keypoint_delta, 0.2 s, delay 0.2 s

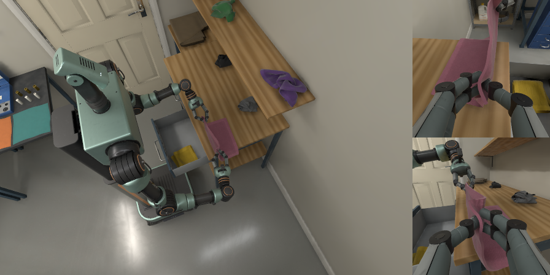R -4 1243 507, -13 10 99, 99 -4 13, 0, tips 0 -8 146, 12 5 149, -12 4 146. L -89 1241 732, 43 66 -61, -86 12 -49, 0, tips 0 8 146, 12 -5 148, -12 -4 147. Base. Camera 2148, -6 90 44, 100 6 0

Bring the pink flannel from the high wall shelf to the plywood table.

R521493512508530497509532495t500524487i500478489m500483491 L531508512488500494495503500t500476486i500521489m500518490 B500500500
